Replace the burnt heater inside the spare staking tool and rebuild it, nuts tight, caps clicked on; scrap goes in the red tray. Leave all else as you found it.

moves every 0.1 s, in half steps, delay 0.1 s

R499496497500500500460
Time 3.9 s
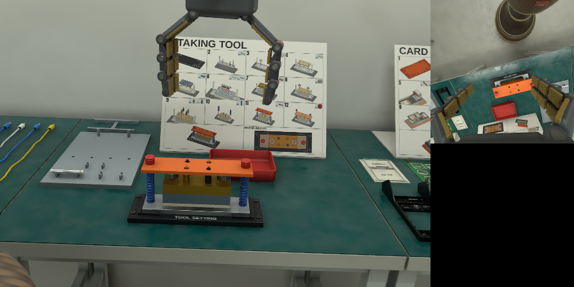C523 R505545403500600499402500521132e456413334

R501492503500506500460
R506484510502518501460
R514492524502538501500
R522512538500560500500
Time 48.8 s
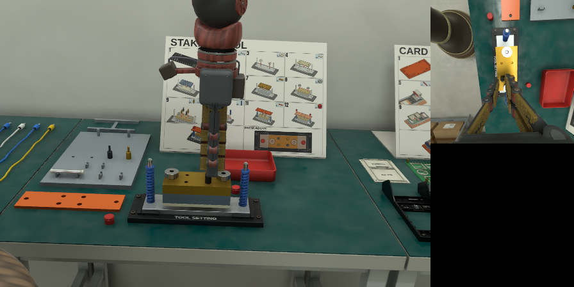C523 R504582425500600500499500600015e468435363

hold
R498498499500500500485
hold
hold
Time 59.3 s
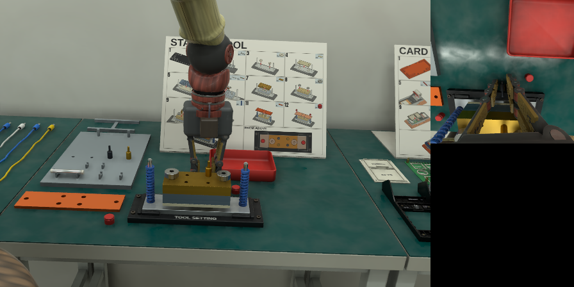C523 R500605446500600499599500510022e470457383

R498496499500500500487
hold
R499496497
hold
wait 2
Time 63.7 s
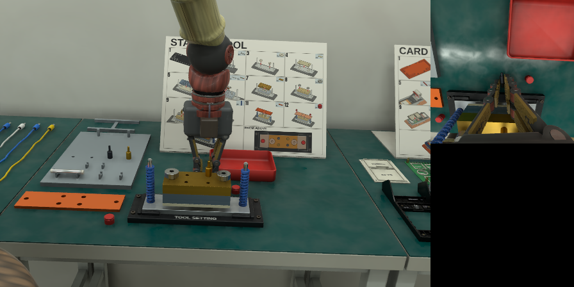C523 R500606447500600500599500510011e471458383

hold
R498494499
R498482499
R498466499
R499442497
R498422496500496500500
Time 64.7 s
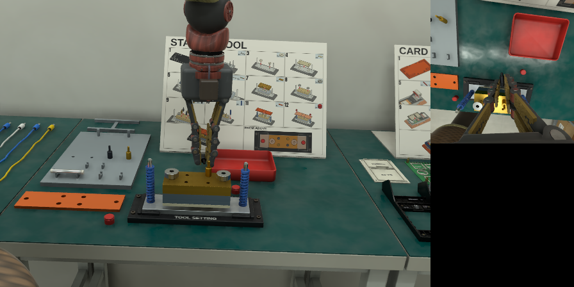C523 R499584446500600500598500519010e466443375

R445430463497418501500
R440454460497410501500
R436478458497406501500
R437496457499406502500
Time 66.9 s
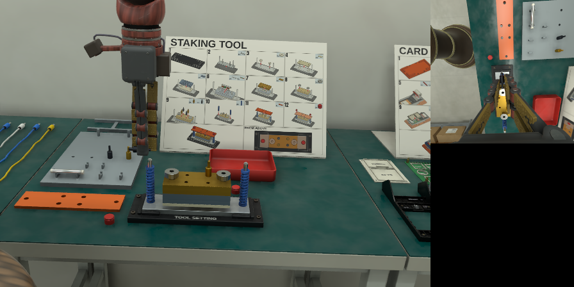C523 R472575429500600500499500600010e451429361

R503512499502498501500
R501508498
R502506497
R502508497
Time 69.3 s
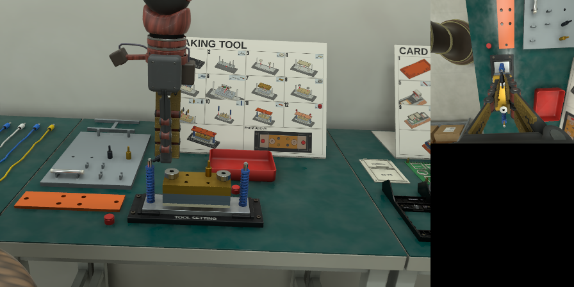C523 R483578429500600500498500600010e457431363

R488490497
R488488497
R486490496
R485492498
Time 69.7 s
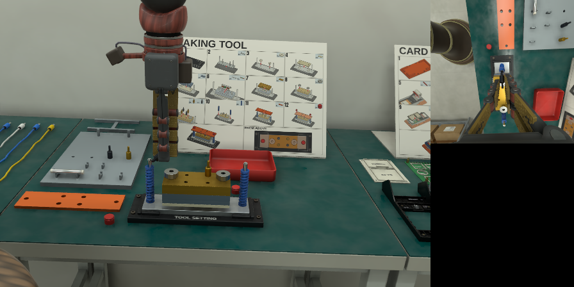C523 R482577429500600500498500600011e456430362

R487494499
R488494500
R489496498
hold
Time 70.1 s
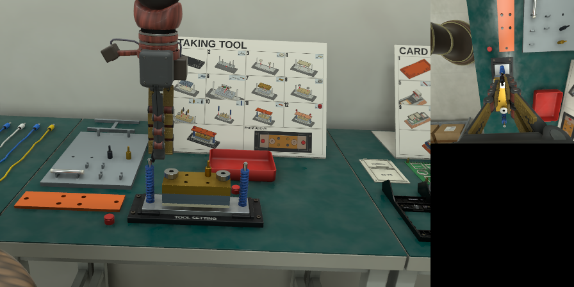C523 R480576428500600500498500600011e454430361

hold
hold
R501478498
R502460501
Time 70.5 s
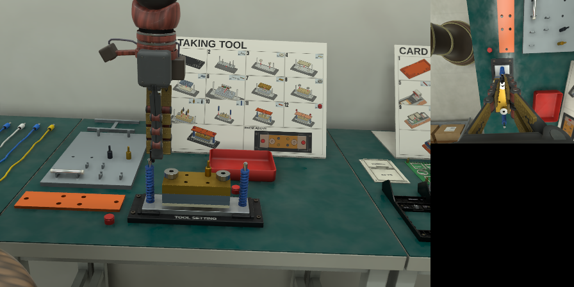C523 R479576428500600500498500600011e454430361

R494452510
R481462521
R461478544
R442494564
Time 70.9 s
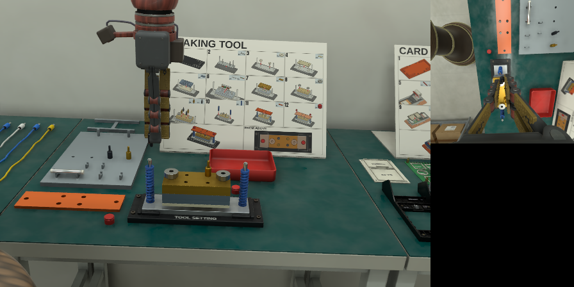C523 R477568431500600500498500600011e452427359

R431508575
R428514581
R428520581
R429524579
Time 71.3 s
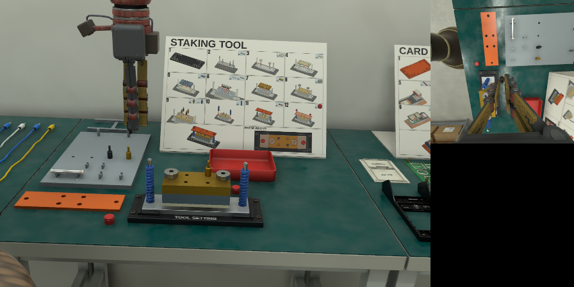C523 R464570447500600499498501600011e447432369

R431530575
R431534575
R434540575
R436544571
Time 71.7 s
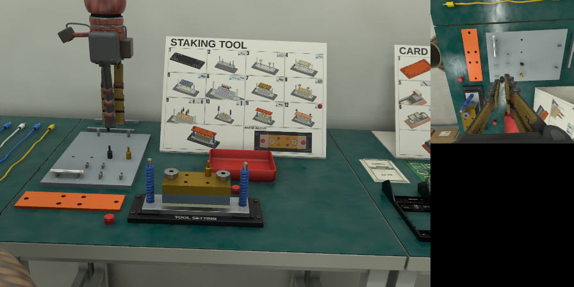C523 R449576464500600499498501600011e440442382

R444548565
R454550552
R473546531
R488534514
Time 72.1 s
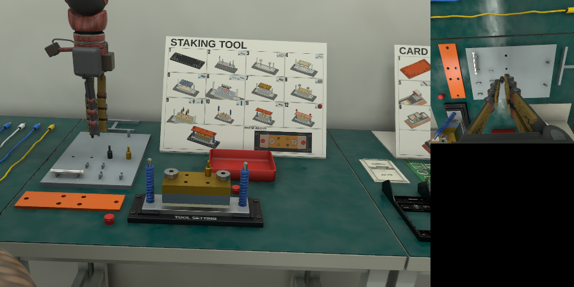C523 R436587478500600499498501600011e434456393

R499516502
R502504497
hold
hold
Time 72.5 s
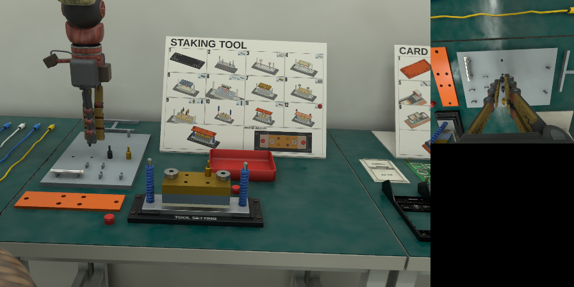C523 R434593480500600500498500600011e433460395

R503516499
R502532501
R503534499
R502522501
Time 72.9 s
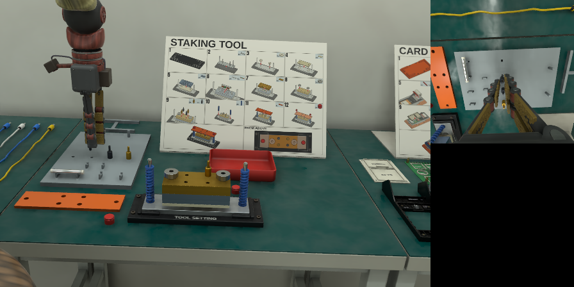C523 R434597481500600500498500600011e433463397

R502516497
R502512497
R502508497
hold
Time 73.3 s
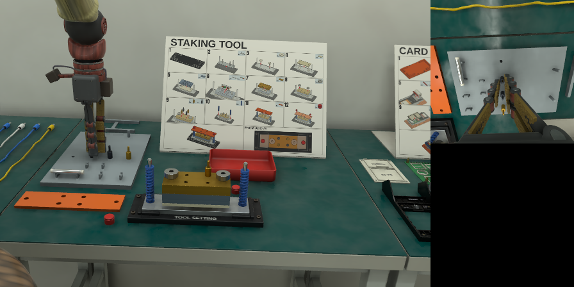C523 R434601481500600500498500600011e434466398

hold
hold
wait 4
R500496496500502500508
hold
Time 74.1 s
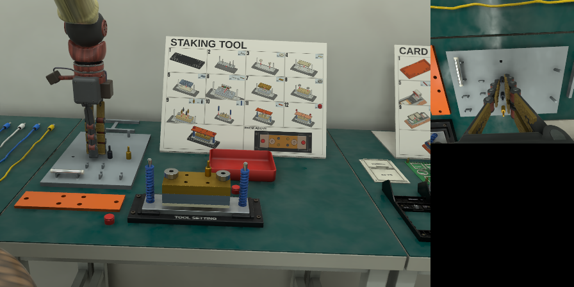C523 R435602481500600500499500600011e434466398

R502496497
hold
hold
hold
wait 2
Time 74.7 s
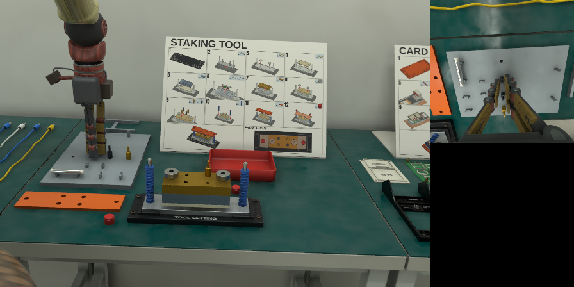C523 R435602481500600500499500600011e434466398

hold
hold
R501484498
R501462498
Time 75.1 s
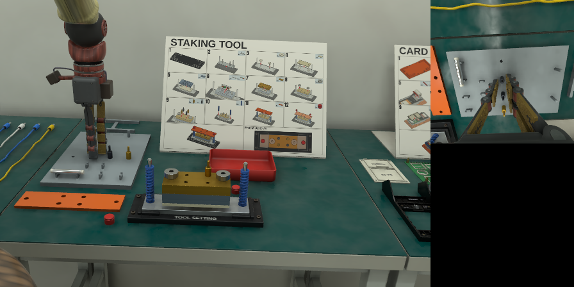C523 R435602481500600500499500600019e434466398

R502442497
R506436494
R518442485
R538446474
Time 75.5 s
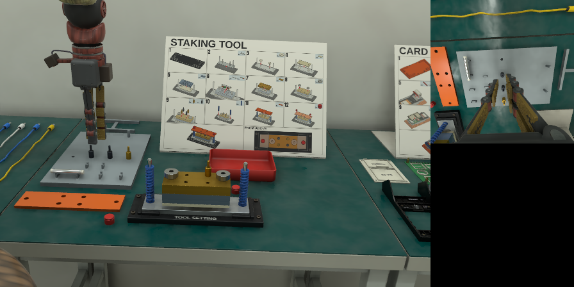C523 R435591480500600501499499600019e434459395

R558450460
R574452448
R582458441
R585462441
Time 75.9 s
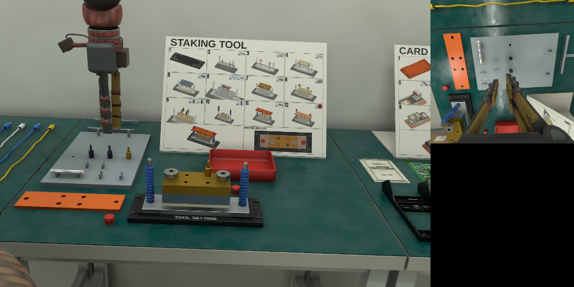C523 R448581471500600501499499600019e439449388

R586468439
R586470439
R587474437
R587476437
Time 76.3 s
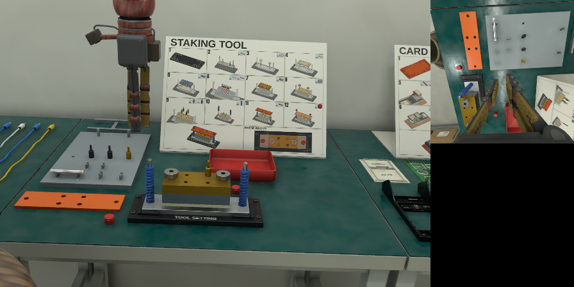C523 R466575459499600501499499600019e448440378

R587480437
R589482438
R590486437
R590490437
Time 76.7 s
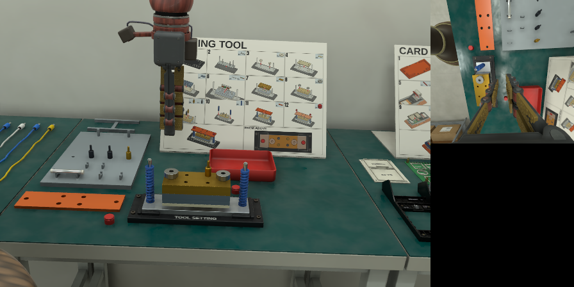C523 R485571445499600501499499600019e456435370

R581498443
R570508451
R549516464
R528518479
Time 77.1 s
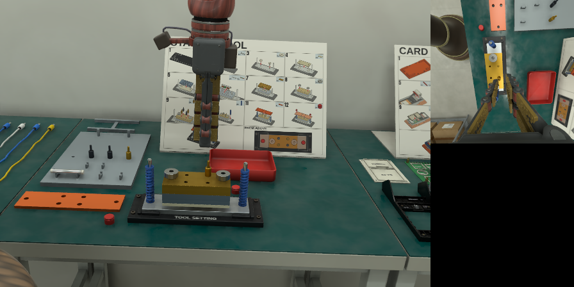C523 R501572434499600501499499600019e464433364

R510514490
hold
hold
hold
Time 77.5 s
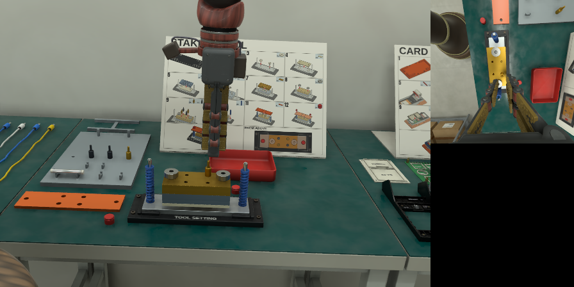C523 R504575432499600500499500600019e467435364

hold
hold
R497498501
hold
hold
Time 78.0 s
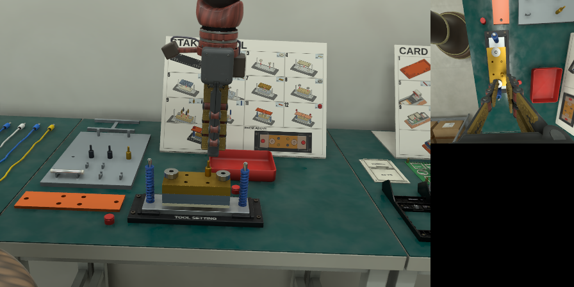C523 R504575432500600500499500600019e466435364

hold
R498510496
R498526496
R498532496500498500500
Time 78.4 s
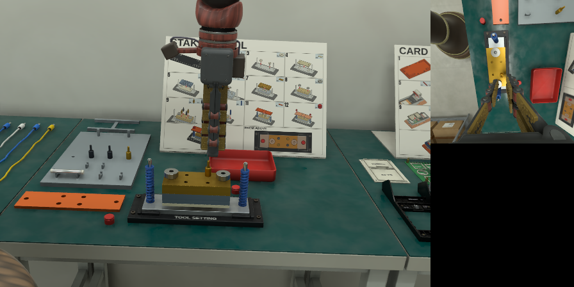C523 R504576433500600500499500600019e467435364

R500526500
R498512499
R498502496
hold
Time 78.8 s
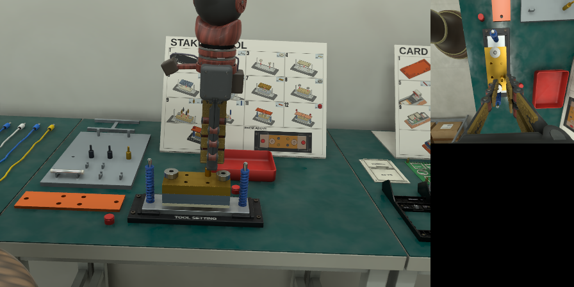C523 R503582432499600500498500600019e468438367

R499496497
hold
hold
R498498499500500500481
hold
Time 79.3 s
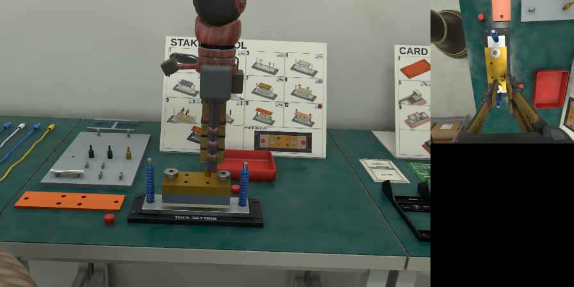C523 R503582432500600500498500600019e468438367

R499496497
hold
hold
hold
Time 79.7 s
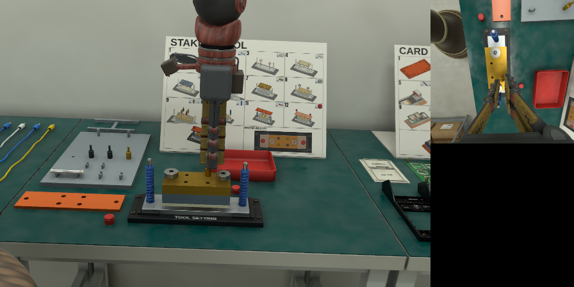C523 R503582432500600500498500600007e468438367

hold
hold
hold
hold
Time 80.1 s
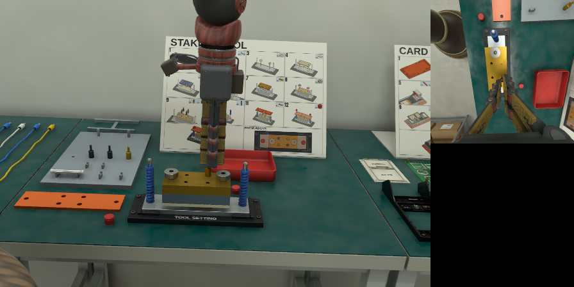C523 R503582432500600500498500600003e468438367

R498488499
R498476499
R498460499501502498500
R498448499
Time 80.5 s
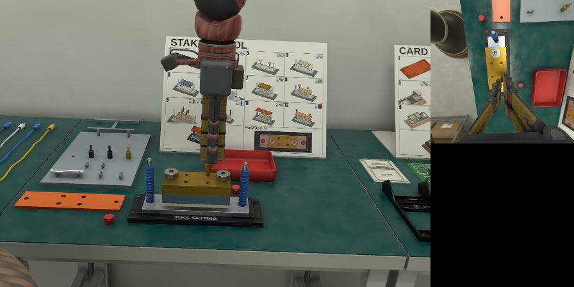C523 R503579432500600500499500600003e467437366

R487448506500500500500
R468460516
R446474529
R424482544
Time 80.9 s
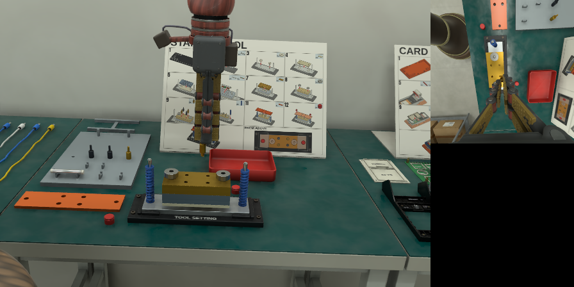C523 R499570435500600500499500600003e464433363

R410490552
R404496553
R404502553
R405506551
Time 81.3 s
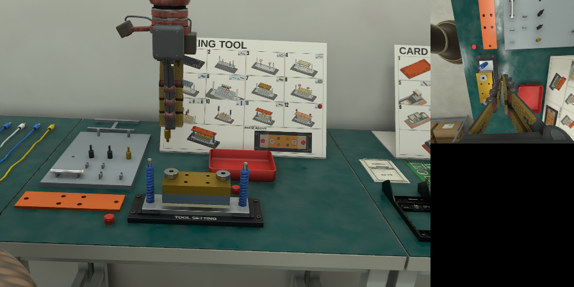C523 R480569446501600500499500600003e455433368

R405510551
R405512551
R407514552
R409516553
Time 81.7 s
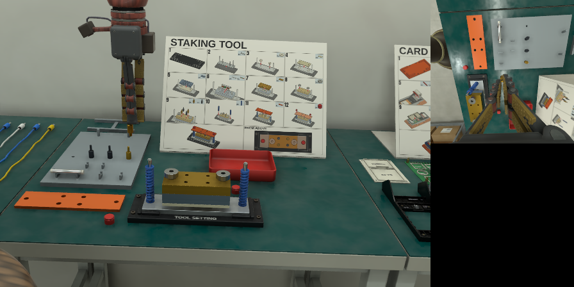C523 R460572458501600500499500600003e446437375

R410520552
R410522552
R411526550
R411530550
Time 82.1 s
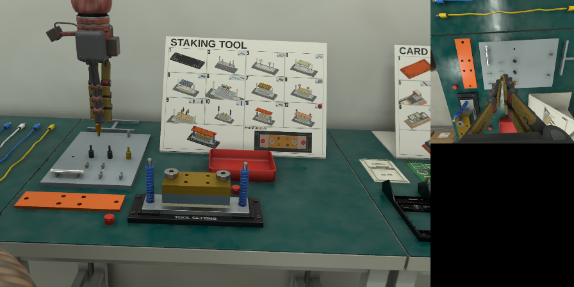C523 R440577470501600500499501600003e437444384

R421536544
R435538536
R458538524
R481534510
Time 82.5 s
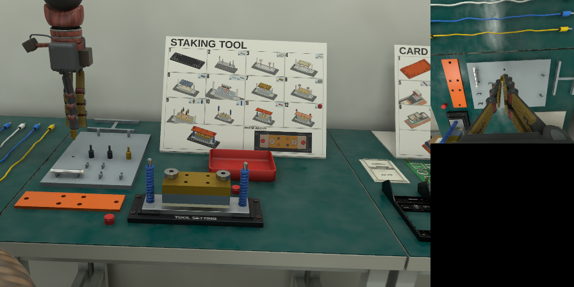C523 R424585480501600499499501600003e428454392

R497522501
R502508497
hold
hold
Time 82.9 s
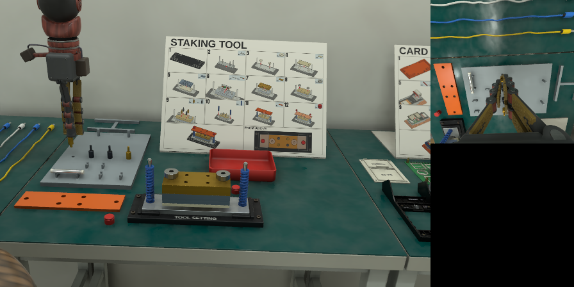C523 R422590480500600500499500600003e427458394

hold
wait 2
R504494498
R505494496
R504496498
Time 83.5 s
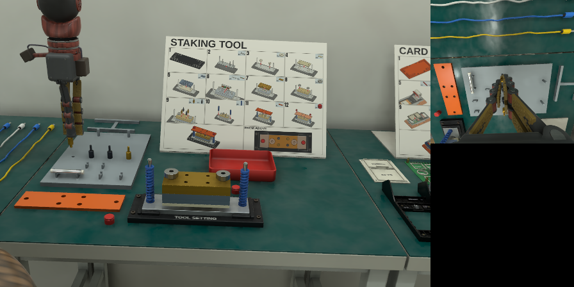C523 R422590480500600500499500600003e427458394

hold
hold
R501512498
R503526499
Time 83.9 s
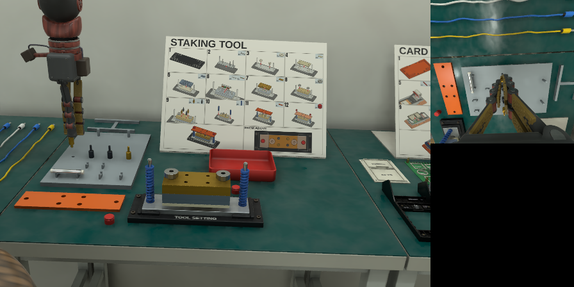C523 R423590481500600500499500600003e427458394

R503530499
R503522499
R502516497
R500512496
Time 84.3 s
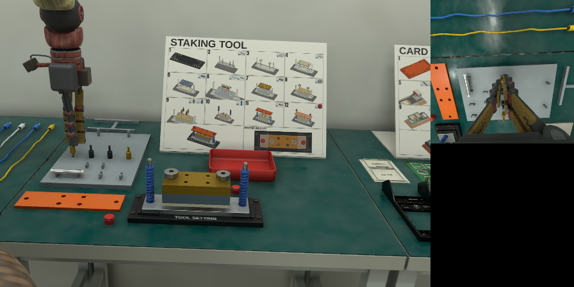C523 R423596481500600500499500600003e427462397

hold
R501500498
hold
hold
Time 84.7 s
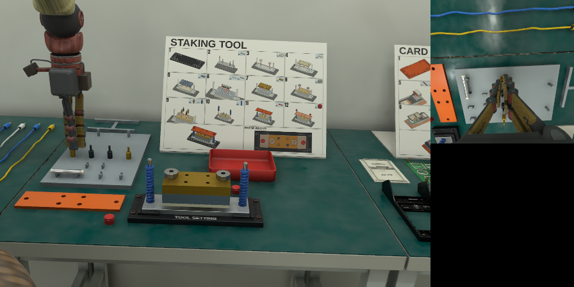C523 R423598481500600500499500600003e427464397

R502498497500500500525
hold
hold
hold
hold
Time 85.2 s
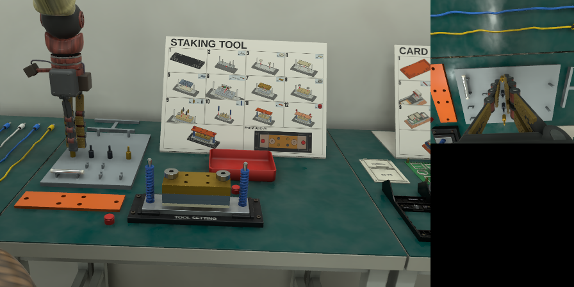C523 R423598481500600500499500600013e427464397

hold
hold
hold
R501484498
R501462498
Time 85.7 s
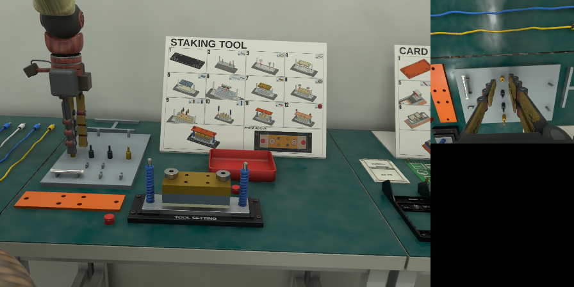C523 R423598481500600500499500600031e427464397

R507448495
R517446487500504500500
R538450474500508500500
R562452462500514500500
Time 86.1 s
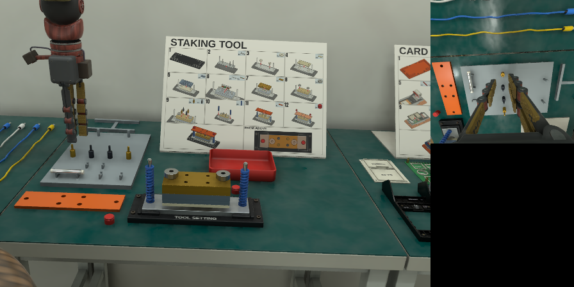C523 R424590480500600500500500600031e428458394

R581456452499518502500
R588460447499520502500
R589464446500520500500
R590468444498520499500
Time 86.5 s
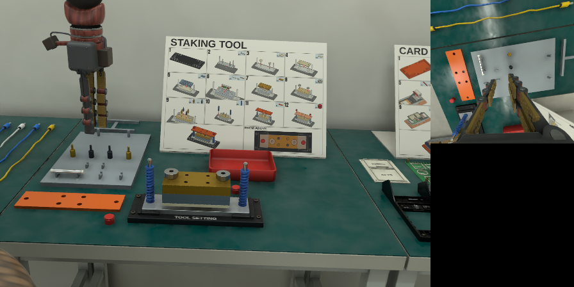C523 R440581471500600501512499599031e436447386

R591472442498520499500
R593474443498520499500
R595476444498522499500
R595478444498522499500
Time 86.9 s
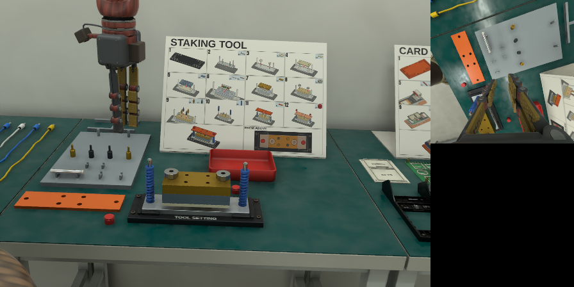C523 R459575459500600501527499596031e445439377

R596480442498520499500
R594482441498520499500
R596484442498522499500
R596488442498522499500
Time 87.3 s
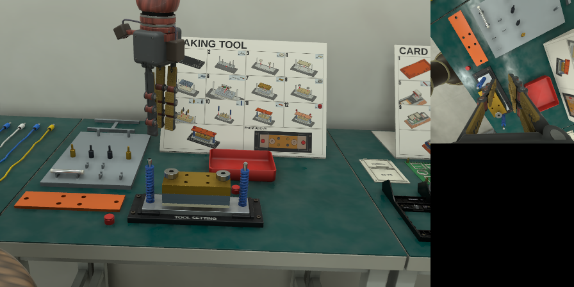C523 R479571447499600501542500591031e454434369

R595494444499520497500
R593498443499520497500
R582504450498518499500
R565514459500516500500
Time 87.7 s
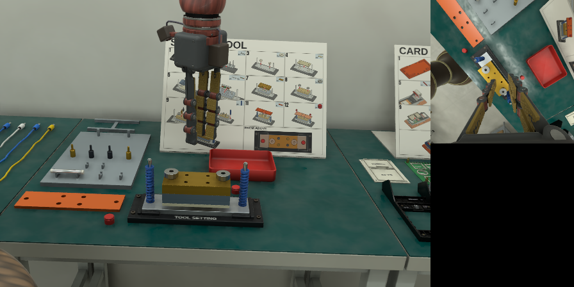C523 R499570435500600501556499583031e463432363

R541524473499510497500
R520526486499504497500
R503520495
hold
